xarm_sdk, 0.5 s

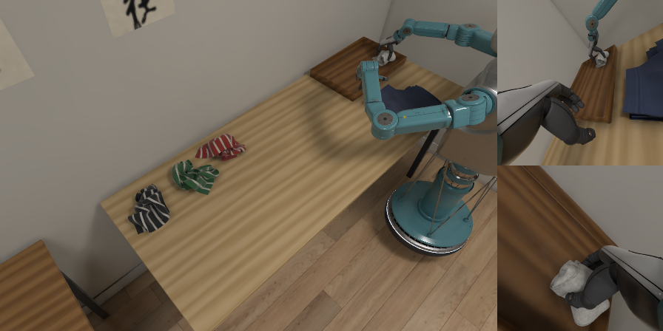R 704 -283 42, -16 0 -99, 99 -1 -16, 41, tips 15 18 124, 21 75 126, 4 75 125. L 574 175 171, 11 -13 -99, -65 74 -17, 46, tips 15 -17 124, 21 -77 125, 4 -77 125. Base. Camera -83 1473 1223, 47 -41 -78, -67 -74 -2
right.set_servo_cartesian([703.5, -283.3, 42.2, -170.6, 0.0, 89.3])
right.set_gripper_position(364)
right.move_thumb(14.9, 18.4, 124.5)
right.move_index(21.5, 74.6, 125.7)
right.move_middle(4.0, 74.6, 125.3)
left.set_servo_cartesian([573.6, 175.1, 171.5, -170.1, -0.3, -139.0])
left.set_gripper_position(405)
left.move_thumb(14.6, -16.5, 124.1)
left.move_index(21.0, -77.3, 125.1)
left.move_middle(3.9, -77.4, 125.0)
base.move(0.0, 0.0, 0.0)

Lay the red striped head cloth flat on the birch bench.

right.set_servo_cartesian([702.2, -283.3, 44.0, -174.0, -0.1, 89.3])
right.set_gripper_position(517)
right.move_thumb(14.8, 8.3, 124.5)
right.move_index(21.5, 85.6, 125.7)
right.move_middle(4.0, 85.6, 125.4)
left.move_thumb(14.7, -16.3, 124.1)
left.move_index(20.9, -77.7, 125.0)
left.move_middle(3.9, -77.6, 125.0)
base.move(0.0, 0.1, 0.0)
